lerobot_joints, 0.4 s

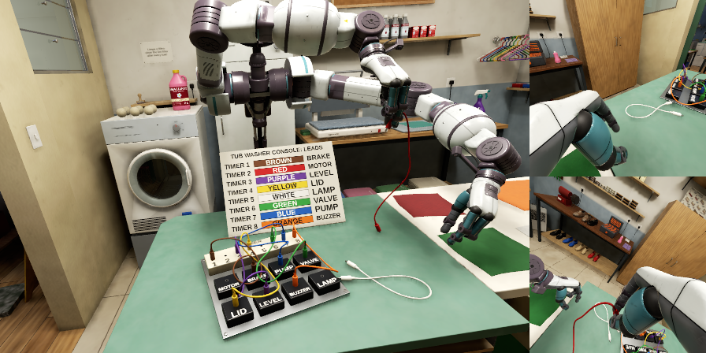R joints 134 -1 -103 82 81 -74 88, 716 284 388, 0 4 -100, 100 -1 0, 0, tips 24 45 154, 27 71 155, 8 56 78. L joints 93 56 -90 62 133 -49 -26, 824 422 86, -17 -46 -87, -94 34 0, 18, tips 21 -31 153, 22 -85 155, 9 -54 93. Torso joints 512. Base. Camera 1442 -127 536, -93 8 -35, 11 99 -7
{"right_j1.pos": 134.2, "right_j2.pos": -1.2, "right_j3.pos": -103.4, "right_j4.pos": 82.2, "right_j5.pos": 80.6, "right_j6.pos": -74.4, "right_j7.pos": 87.6, "right_grip.pos": 0, "right_thumb_x.pos": 23.6, "right_thumb_y.pos": 44.8, "right_thumb_z.pos": 153.6, "right_index_x.pos": 26.6, "right_index_y.pos": 71.3, "right_index_z.pos": 155.2, "right_middle_x.pos": 8.4, "right_middle_y.pos": 56.3, "right_middle_z.pos": 78.5, "left_j1.pos": 93.4, "left_j2.pos": 56.3, "left_j3.pos": -90.3, "left_j4.pos": 61.9, "left_j5.pos": 133.1, "left_j6.pos": -49.2, "left_j7.pos": -26.5, "left_grip.pos": 15, "left_thumb_x.pos": 21.3, "left_thumb_y.pos": -31.3, "left_thumb_z.pos": 153.0, "left_index_x.pos": 22.4, "left_index_y.pos": -85.2, "left_index_z.pos": 155.2, "left_middle_x.pos": 8.8, "left_middle_y.pos": -54.2, "left_middle_z.pos": 92.6, "t1.pos": 512.2, "forward.pos": 0.0, "left.pos": 0.0, "turn_left.pos": 0.0}

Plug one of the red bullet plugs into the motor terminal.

{"right_j1.pos": 134.2, "right_j2.pos": -1.2, "right_j3.pos": -103.4, "right_j4.pos": 82.2, "right_j5.pos": 80.6, "right_j6.pos": -74.4, "right_j7.pos": 87.6, "right_grip.pos": 0, "right_thumb_x.pos": 27.7, "right_thumb_y.pos": 64.9, "right_thumb_z.pos": 146.5, "right_index_x.pos": 28.4, "right_index_y.pos": 49.6, "right_index_z.pos": 146.2, "right_middle_x.pos": 8.4, "right_middle_y.pos": 56.3, "right_middle_z.pos": 78.4, "left_j1.pos": 93.4, "left_j2.pos": 56.3, "left_j3.pos": -90.3, "left_j4.pos": 61.9, "left_j5.pos": 133.1, "left_j6.pos": -49.2, "left_j7.pos": -26.5, "left_grip.pos": 15, "left_thumb_x.pos": 21.3, "left_thumb_y.pos": -31.3, "left_thumb_z.pos": 153.0, "left_index_x.pos": 22.3, "left_index_y.pos": -85.6, "left_index_z.pos": 154.5, "left_middle_x.pos": 8.7, "left_middle_y.pos": -54.1, "left_middle_z.pos": 91.9, "t1.pos": 512.2, "forward.pos": 0.0, "left.pos": -0.1, "turn_left.pos": 0.0}
